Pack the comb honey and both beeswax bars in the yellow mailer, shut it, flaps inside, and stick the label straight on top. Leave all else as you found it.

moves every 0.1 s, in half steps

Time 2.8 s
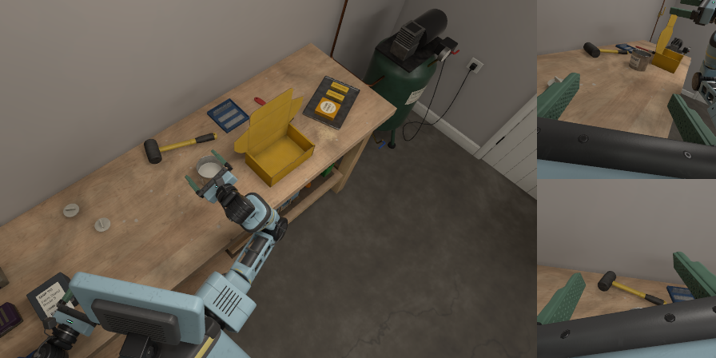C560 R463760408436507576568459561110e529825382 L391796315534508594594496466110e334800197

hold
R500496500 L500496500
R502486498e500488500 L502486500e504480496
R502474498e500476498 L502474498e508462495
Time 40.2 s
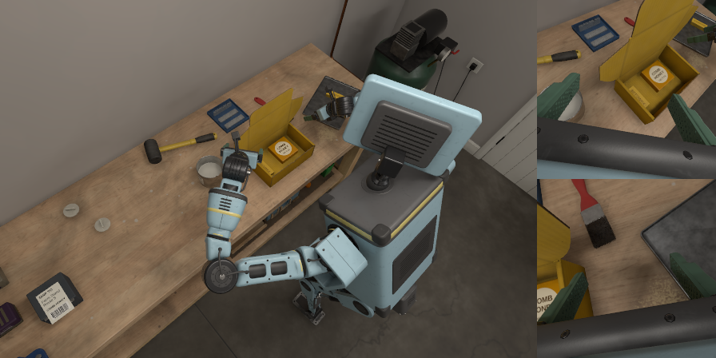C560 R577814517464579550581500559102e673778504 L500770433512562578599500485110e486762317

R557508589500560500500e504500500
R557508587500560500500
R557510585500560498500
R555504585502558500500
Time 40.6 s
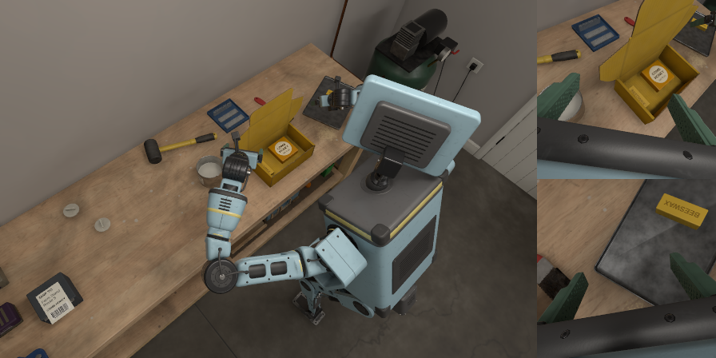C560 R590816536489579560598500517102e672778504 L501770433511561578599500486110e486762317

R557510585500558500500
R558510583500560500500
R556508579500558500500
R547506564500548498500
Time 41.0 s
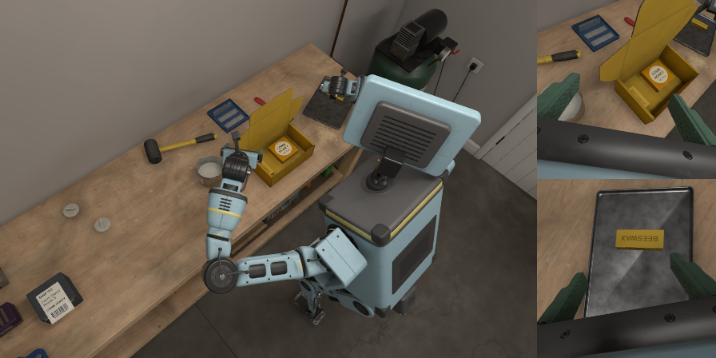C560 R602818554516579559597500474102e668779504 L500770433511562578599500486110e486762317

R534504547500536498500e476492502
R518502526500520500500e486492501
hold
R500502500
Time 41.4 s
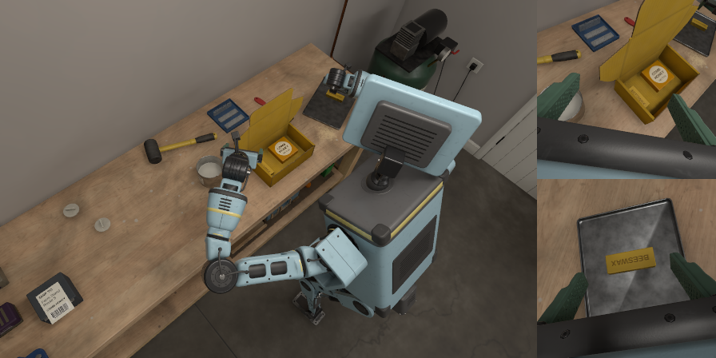C560 R607818560526579555590500457102e665778505 L500770433512562578599500485110e486762317

hold
R500502502502500500508
R503516510
R511536519500502500500
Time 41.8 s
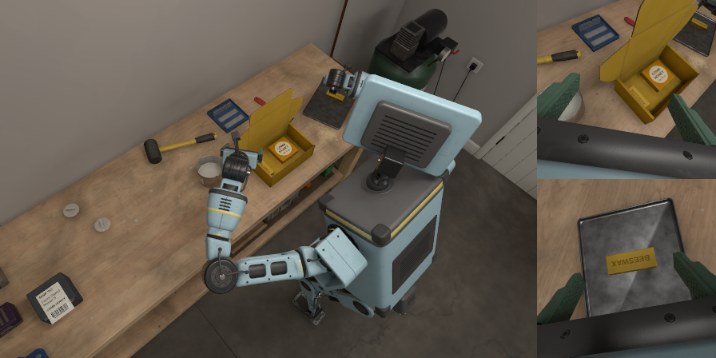C560 R607819561526579556591500457110e665779505 L500770433512561578599500485110e486762317

R516552527500504500500
R516560529500504500500
R510558521
R507552511
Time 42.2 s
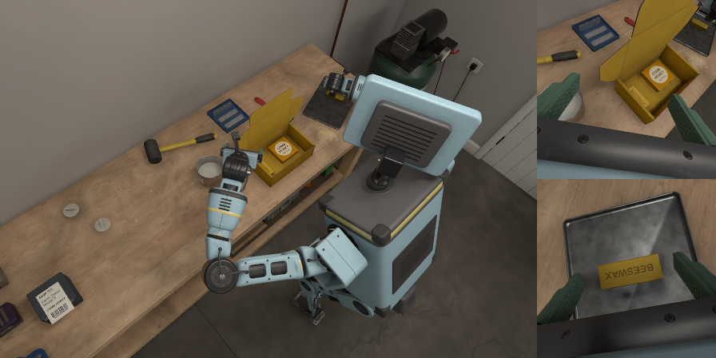C560 R610831567528579555589500455110e665784504 L500770433511562578599500486110e486762317

R504544504
R500538500
R498522500
R500508500
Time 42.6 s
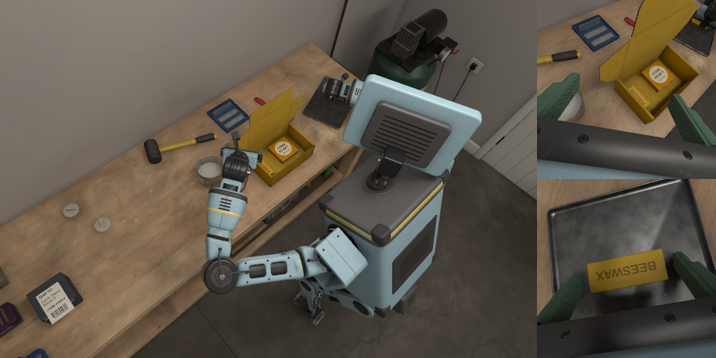C560 R610839567527579555590500455110e664787504 L500770433511562578599500486110e486762317

hold
hold
R500500500500500500476
hold
hold
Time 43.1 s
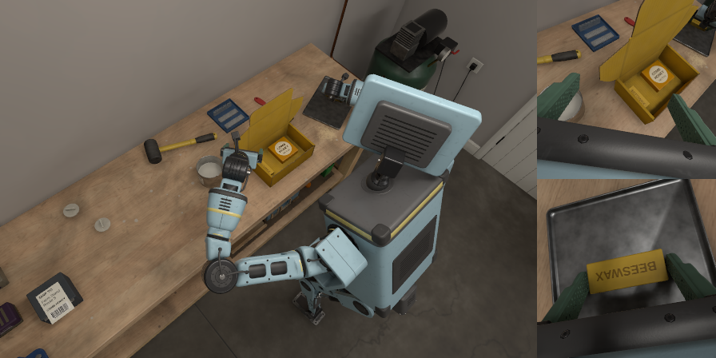C560 R611839567527579555590500455089e664787504 L500770433511561578599500485110e486762317

hold
R500496500
R500490500
R500476500
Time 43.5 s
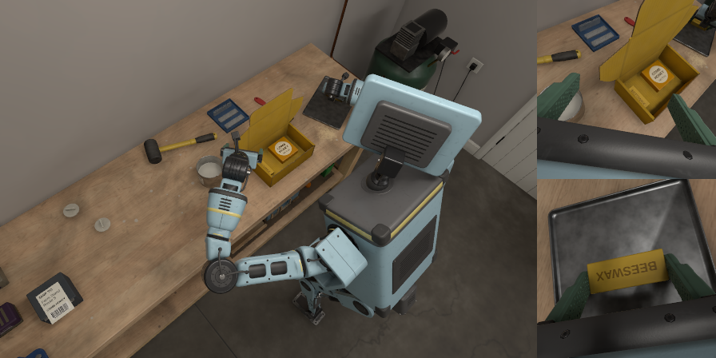C560 R611838567527579555590500455089e665786504 L500770433512562578599500485110e486762317

R500458498
R491442487500490500500
R475436466500474500500
R460444445500458500500
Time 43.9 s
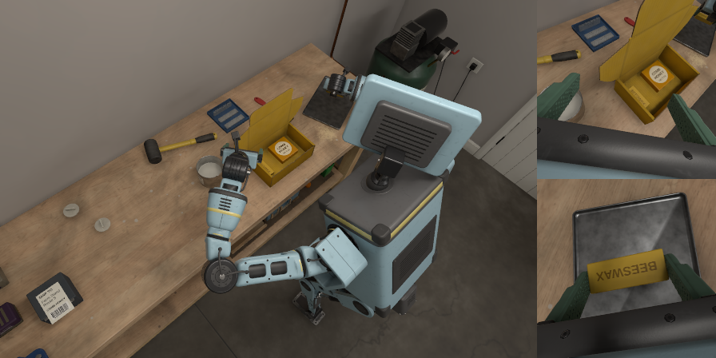C560 R607826562520579558595500467089e668782504 L500770433512561578599500485110e486762317

R451460430500446500500
R446472423500440500500e534484497
R444476421500440500500e528484496
R442476419500440500500e524490496
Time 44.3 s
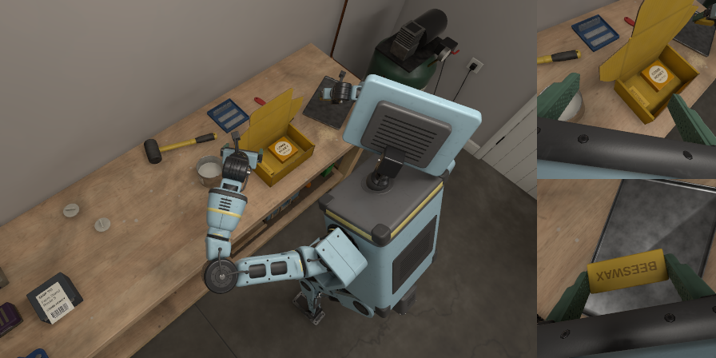C560 R595819546493578562599500511089e675779503 L500770433512561578599500485110e486762317

R442474419500440500500e518490497
R444476417498440500500
R444476417500440500500
R442476417500440502500
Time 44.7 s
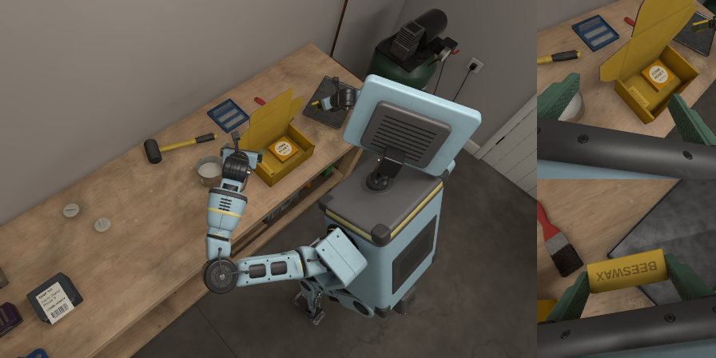C560 R583814528468579553585499553089e678778503 L500770433512561578599500485110e486762317

R440482417500438500500
R438488417500438500500e488494503
R436492419498440500500e480494504
R434496418498440500500e471498506
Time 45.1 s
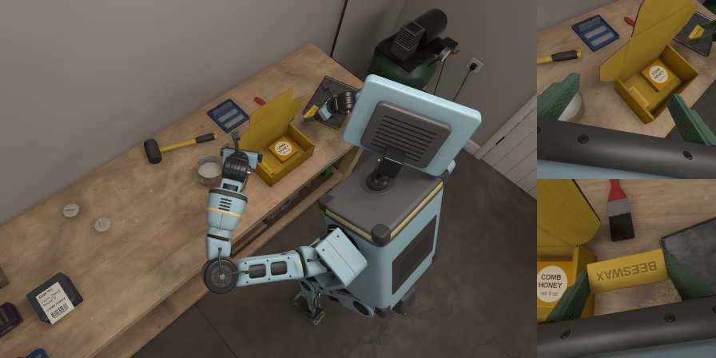C560 R570812510448579533553500585089e675777503 L501770433511561578599500485110e486762317

R432500418500440502500e463502505
R434504418500440502500
R434502420500440500500
R436502419500440500500
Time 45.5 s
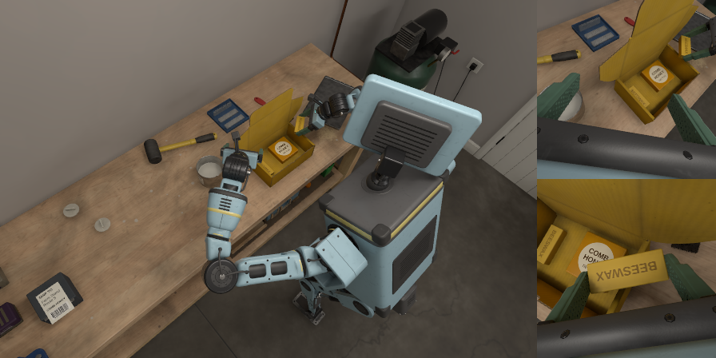C560 R556812492439579507511500599089e666778505 L501770433511562578599500486110e486762317

R436500419500440500500
R438502419500438500500e432504499
R438502417500438502500e428504496
R440502417500440502500
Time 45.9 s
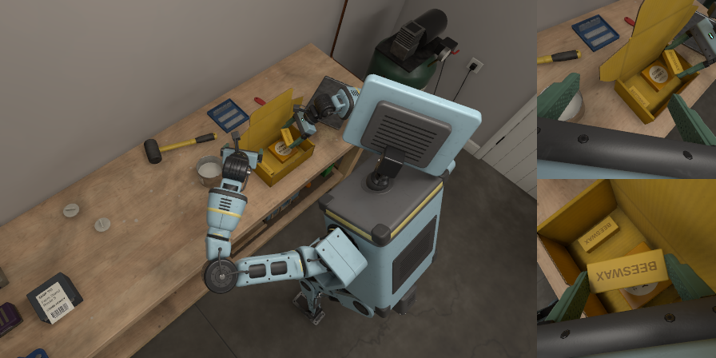C560 R542813475442579479466500594089e651779504 L500770433511562578599500486110e486762317

R442502419500440500500
R448498428500446500500
R459502441500456502500
R475502462500470502500
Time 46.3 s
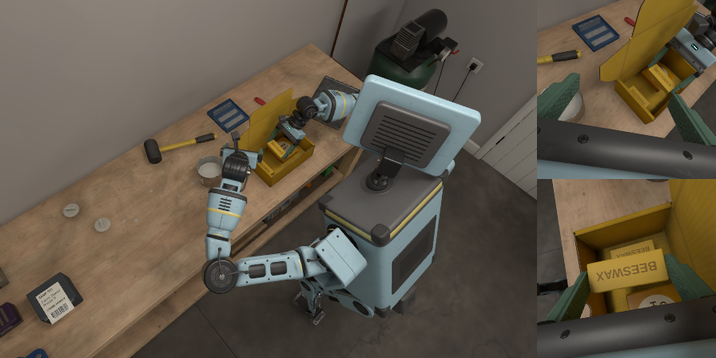C560 R532813460453579460434500576089e633781501 L500770433511562578599500486110e486762317

R489500485
hold
hold
hold
hold
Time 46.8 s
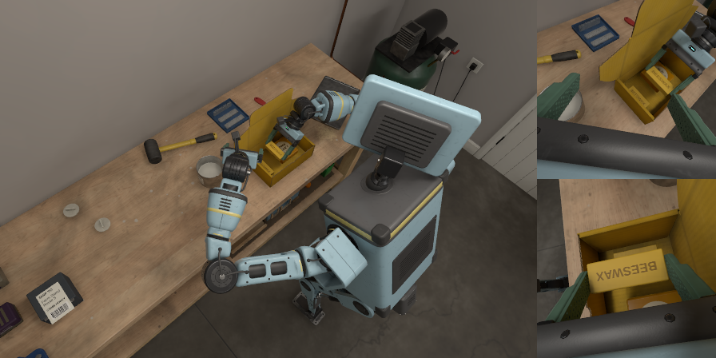C560 R531813460454579458432500574089e631782500 L501770433512562578599500485110e486762317

R498516504
R495536508
R491556509
R491566511
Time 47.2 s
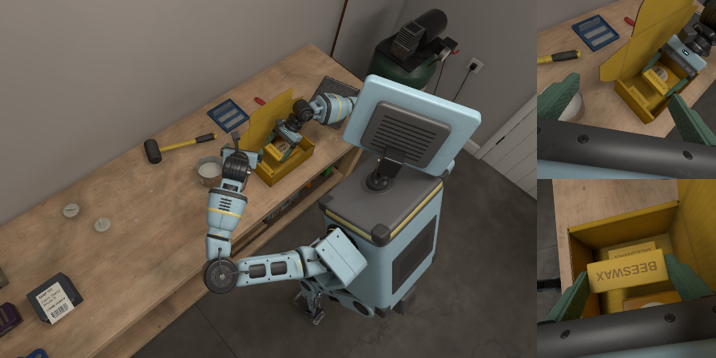C560 R530820461454579458432500574089e630786499 L500770433511562578599500486110e486762317

R493570507
R498568504
R498556502
R500542500
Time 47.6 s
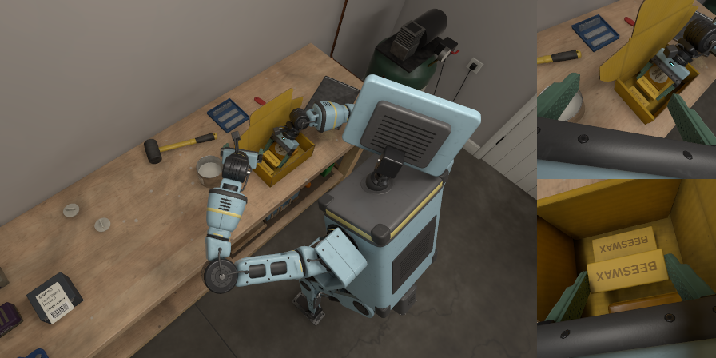C560 R529834462454579458432500574089e630793498 L500770433511562578599500486110e486762317

R500532500
R502526500
R500514500
hold
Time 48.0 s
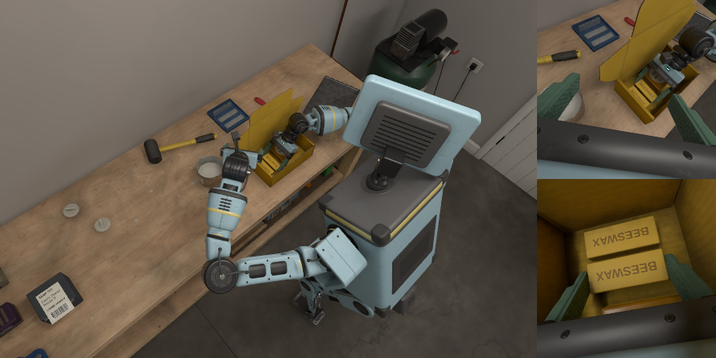C560 R529839462454579458432500574089e631796497 L500770433511562578599500486110e486762317

hold
hold
R500500500500500500513 L500500500500500500460
L500500500500500500460
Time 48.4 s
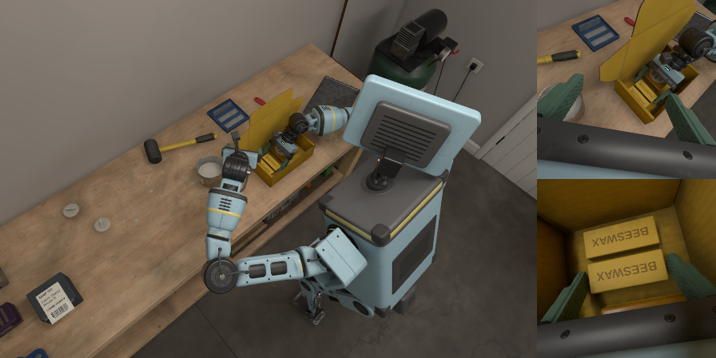C560 R529839462454579458432500574102e631796497 L500770433511561578599500485095e486762317

L500500500500500500460
hold
hold
hold
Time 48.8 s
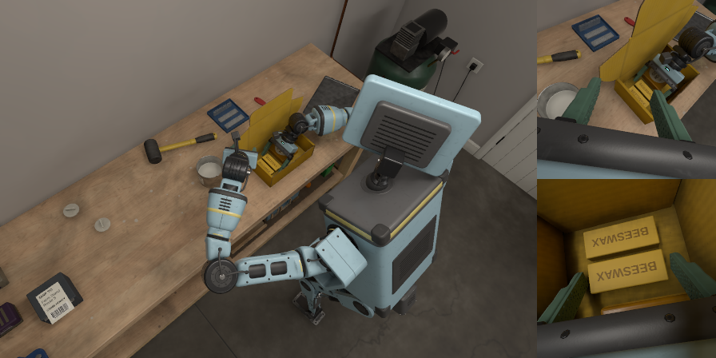C560 R529839462454579458432500574102e631796497 L500770433511561578599500485062e486762317

R502488500
R502468498
R504438496e499462508
R507412493e499446512
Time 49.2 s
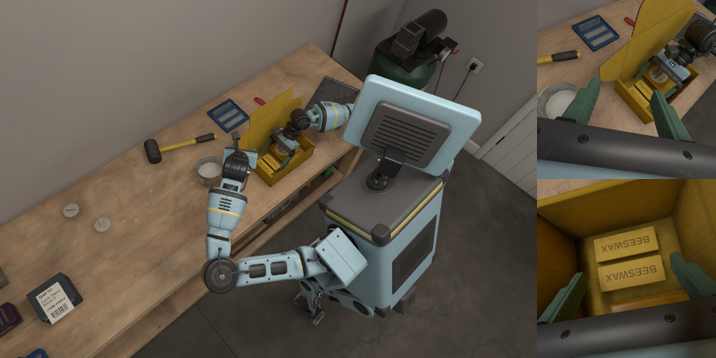C560 R530830461454579458432500574102e631792498 L500770433511561578599500485062e486762317

R514398499500504500500e511446515 L500500502500502500500
R529400512500510502500 L501500508500506500500
R549416534499522508500 L502492520502512500500
R572448556499534512500 L505492533502518498500
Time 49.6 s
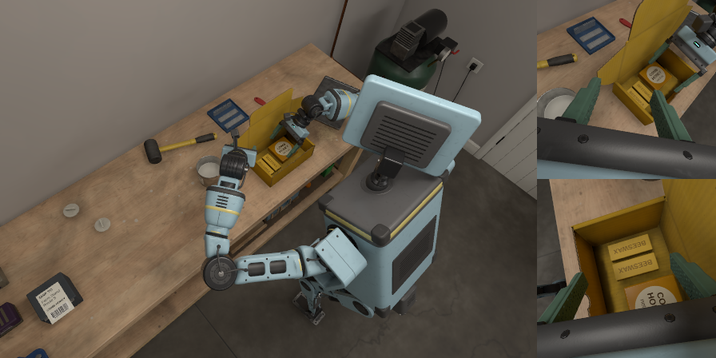C560 R538811466447577464442497581102e638782502 L501769435517561578598500479062e485762319

R583470571499540514500 L506490549504528498500
R586474575499542514500 L507486563504538496500
R584474579497542514500 L506484571504542496500
R582472583499542516500e627488488 L506482573506544496500
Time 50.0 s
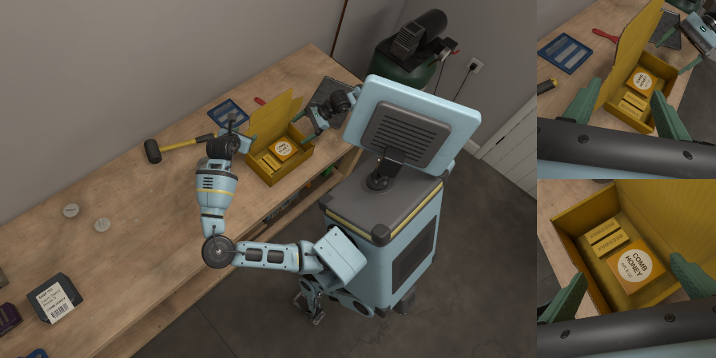C560 R556805482430570483471494595102e666780504 L502766449539558572588498453062e483763335

R579470585499542516500e618482481 L506482571506542498500
R576468582499542514500e606484474 L507484565506540498500
R565472571499536512500e580490474 L504488556504536498500
R546474556499526510500e558488479 L502484546504530498500
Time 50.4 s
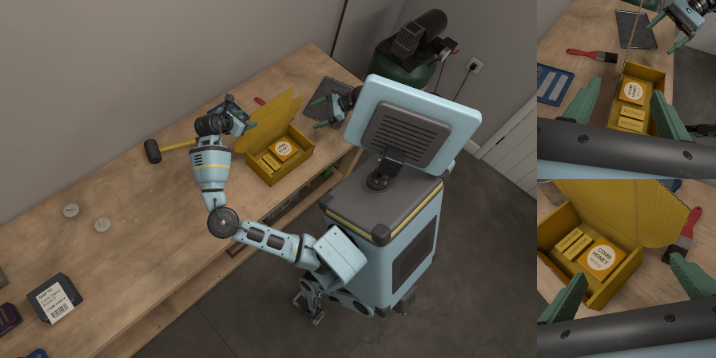C560 R571798498421562504499493600102e689777499 L504763462560554559571499430062e486763358

R527492534500516504500 L501498532502520498500
R511492515
L498500502
hold
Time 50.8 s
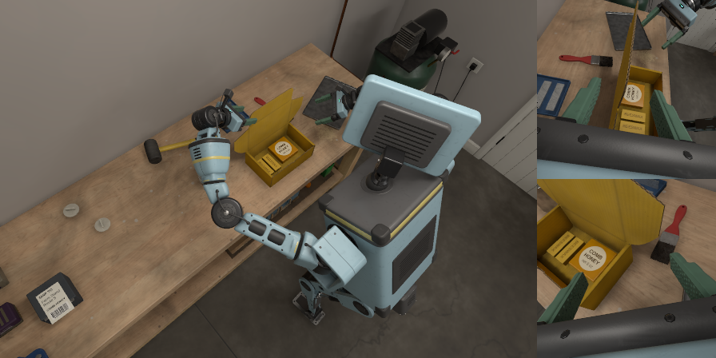C560 R574797501421561508504493600102e693776498 L504762465564553556566499425062e489763366

hold
L518514520500500500460
L535526539502502500460
L544534546502502500460
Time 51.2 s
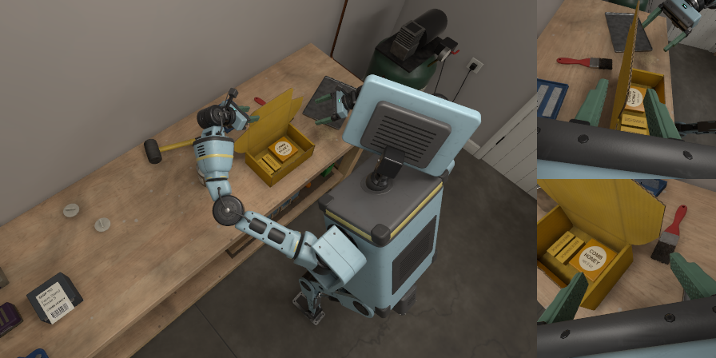C560 R574797501421561508504493600102e693776498 L509766470564553556566500425038e490764369

L541532539502500502460
L529522518507498509469
L516508499519500518500
L511502485536500531500
